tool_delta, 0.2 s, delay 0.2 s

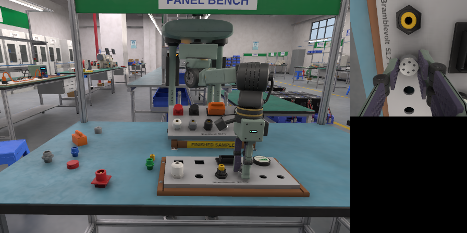R 188 288 536, 0 100 0, 1 0 100, 27. Base. Camera 336, 0 26 97, 100 -1 0

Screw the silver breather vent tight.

R500500500500500596498 B500500500
